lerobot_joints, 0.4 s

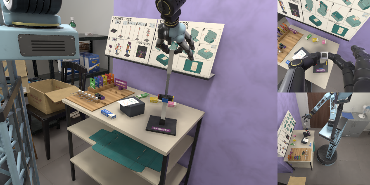R joints 67 49 66 137 46 -4 -29, 616 58 420, 46 53 -71, 78 -62 4, 15, tips 0 -19 175, 30 94 177, 0 19 177, -30 95 176. Torso joints 730. Base. Camera 111 -694 552, 39 84 -37, 92 -39 7
{"j1.pos": 66.7, "j2.pos": 49.1, "j3.pos": 66.0, "j4.pos": 136.7, "j5.pos": 46.3, "j6.pos": -3.8, "j7.pos": -28.5, "grip.pos": 10, "thumb_x.pos": 0.0, "thumb_y.pos": -19.4, "thumb_z.pos": 175.0, "index_x.pos": 30.3, "index_y.pos": 94.4, "index_z.pos": 176.7, "middle_x.pos": 0.0, "middle_y.pos": 19.1, "middle_z.pos": 177.4, "ring_x.pos": -30.3, "ring_y.pos": 94.5, "ring_z.pos": 176.1, "t1.pos": 730.1, "forward.pos": 0.0, "left.pos": 0.0, "turn_left.pos": 0.0}

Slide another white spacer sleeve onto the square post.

{"j1.pos": 65.3, "j2.pos": 60.7, "j3.pos": 63.0, "j4.pos": 136.2, "j5.pos": 40.1, "j6.pos": -11.8, "j7.pos": -30.8, "grip.pos": 0, "thumb_x.pos": 0.0, "thumb_y.pos": 0.6, "thumb_z.pos": 167.0, "index_x.pos": 30.3, "index_y.pos": 94.3, "index_z.pos": 176.7, "middle_x.pos": 0.0, "middle_y.pos": -14.0, "middle_z.pos": 160.5, "ring_x.pos": -30.3, "ring_y.pos": 95.0, "ring_z.pos": 176.2, "t1.pos": 730.1, "forward.pos": 0.0, "left.pos": 0.0, "turn_left.pos": 0.0}
